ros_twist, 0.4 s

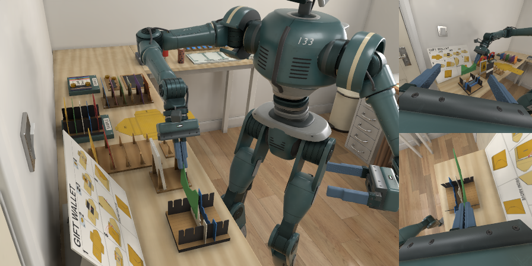R 519 -60 188, 27 44 -86, 85 -53 -1, 1. L 469 318 315, 35 -93 -7, -92 -33 -19, 110. Base. Camera 1110 450 773, -67 -52 -53, -63 77 5

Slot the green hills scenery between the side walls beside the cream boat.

right_twist: {linear: {x: -0.002, y: 0.001, z: -0.012}, angular: {x: -0.01, y: 0.00, z: 0.00}}
right_gripper: {position: 0.000}
left_twist: {linear: {x: 0.000, y: 0.000, z: 0.000}, angular: {x: 0.00, y: 0.00, z: 0.00}}
left_gripper: {position: 0.110}
cmd_vel: {linear: {x: 0.000, y: 0.000}, angular: {z: 0.000}}
